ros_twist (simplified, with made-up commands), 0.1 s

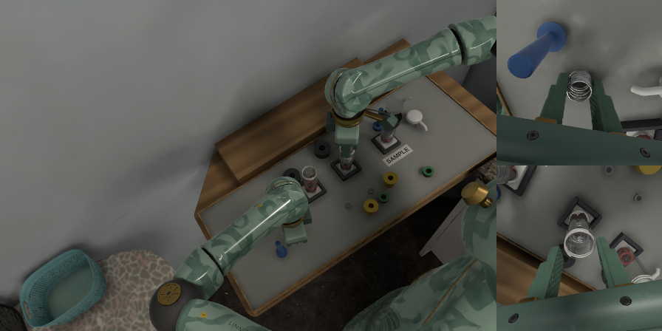R 474 -60 143, -1 0 -100, -76 64 1, 40. L 396 152 42, -1 1 -100, 94 -35 -1, 26. Base. Camera 113 248 978, 48 -9 -87, -50 -84 -19

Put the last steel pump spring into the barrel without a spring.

right_twist: {linear: {x: 0.000, y: 0.000, z: 0.000}, angular: {x: 0.00, y: 0.00, z: 0.00}}
right_gripper: {position: 0.040}
left_twist: {linear: {x: -0.002, y: 0.008, z: 0.005}, angular: {x: 0.00, y: 0.00, z: 0.00}}
left_gripper: {position: 0.022}
cmd_vel: {linear: {x: 0.000, y: 0.000}, angular: {z: 0.00}}
